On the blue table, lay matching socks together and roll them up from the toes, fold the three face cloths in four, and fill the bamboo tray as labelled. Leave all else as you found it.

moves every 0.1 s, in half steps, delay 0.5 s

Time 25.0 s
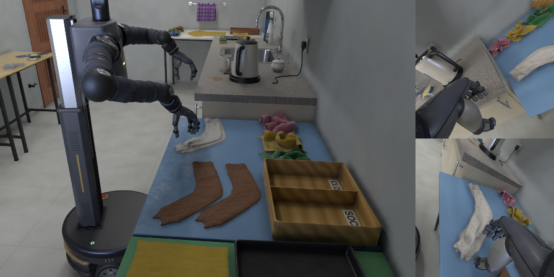C527 R482651567500600500572500569053t515513624i521581625m504581625r487580621l473583609e427577484 L477623678500600500400500497052t515487624i521420625m504419625r487419622l472417609e421584752

R487532518504508495500t501517497i500491499m500494499
R490536516504508494500t499493501i500502500m500499500
R492538511504508494500
R496538506503506496500i500504501m500502501
R499538503e513514504
R500532500e514510506
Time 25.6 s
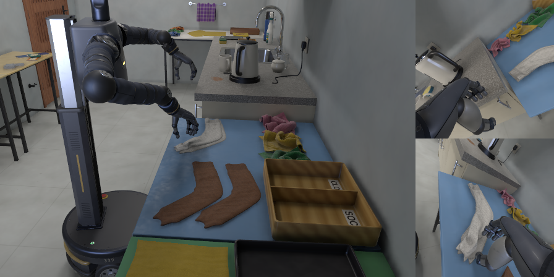C527 R480656570502600502575497566037t515524623i521575625m504578625r487579621l473580609e428580485 L477623678500600500400500497052t515487624i521420625m504419625r487419622l472417609e422584752

R501522502
R500512500
hold
hold
hold
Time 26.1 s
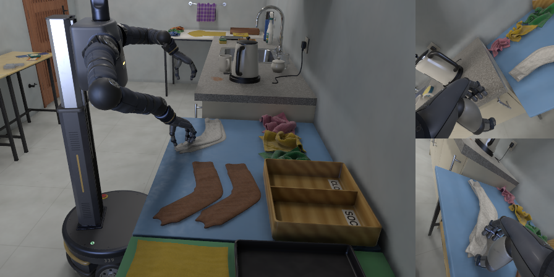C527 R479666572505600504578493562046t514517624i521577625m504578625r487579621l473580609e432584487 L477623678500600500400500497052t515487624i521420625m504419625r487419622l472417609e422584752

R500502500
R500508500
R500510500
R500506500
hold
Rt501500500
